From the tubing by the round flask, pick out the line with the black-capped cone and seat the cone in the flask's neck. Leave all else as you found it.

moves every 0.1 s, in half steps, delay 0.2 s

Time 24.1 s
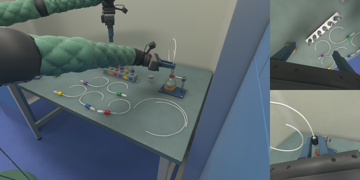C535 R544588426597525503504500400019e427532321 L462567473500600500509500400110e345529521

R497502497
R497502497500500500500
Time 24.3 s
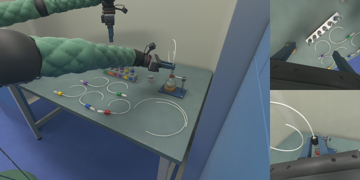C535 R544589426597525503504500400019e427532321 L462567473500600500509500400110e345529521

R497504497
hold
hold
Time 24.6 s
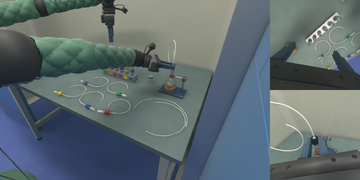C535 R544589426597524503504500400019e427533321 L461567473500600500509500400110e345529521

R497502497500500500518
R497500497
hold
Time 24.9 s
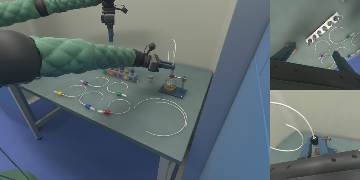C535 R544589426597524503504500400019e427533322 L462567473500600500509500400110e346529521

R497498497
R488490498
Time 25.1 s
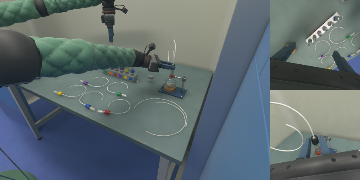C535 R544590426597524503504500400035e427533321 L462568473500600500509500400110e346529521

R478486497
R463482496
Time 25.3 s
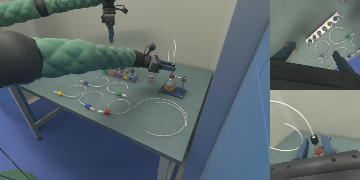C535 R544590426597524503504500400037e427533321 L462568473500600500509500400110e346529521

R449478495e503500492
R434470496
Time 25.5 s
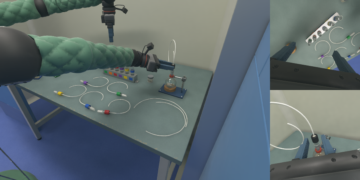C535 R541589426597524504504500400037e427531320 L462567473500600500509500400110e345529521

R425466495
R424456494
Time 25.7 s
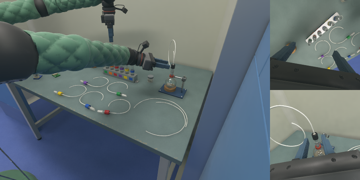C535 R535587426597524504504500400037e428528317 L461567473500600500509500400110e345529521

R432460495
R451466496
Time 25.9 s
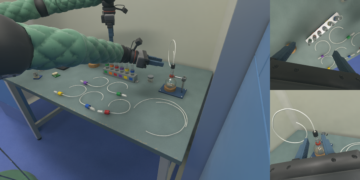C535 R527583425597524504504500400037e428524313 L462567473500600500509500400110e345529521

R467476497
R484486499
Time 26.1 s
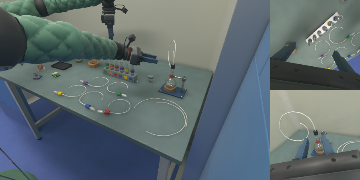C535 R520579425597524504504500400037e429519311 L461567473500600500509500400110e345529521

hold
hold
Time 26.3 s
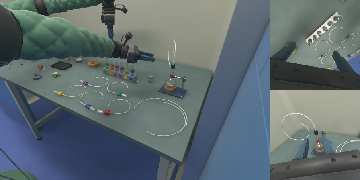C535 R518577425597524504504500400037e428516310 L461567473500600500509500400110e345529521

hold
R497496497
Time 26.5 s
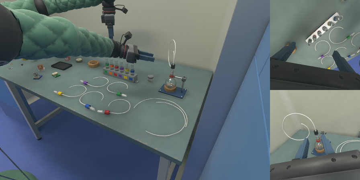C535 R517577425597524503504500400037e428516309 L462567473500600500509500400110e346529521

hold
hold
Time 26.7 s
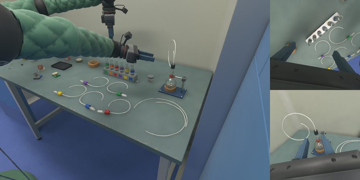C535 R517577425597524503504500400037e428516309 L462567473500600500509500400110e346529521

hold
hold
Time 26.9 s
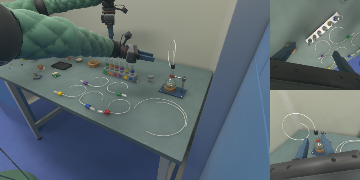C535 R517577425597524503504500400037e428516309 L462567473500600500509500400110e345529521

hold
hold
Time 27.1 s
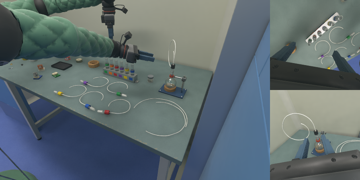C535 R517577425597524503504500400037e428516309 L462567473500600500509500400110e345529521

done
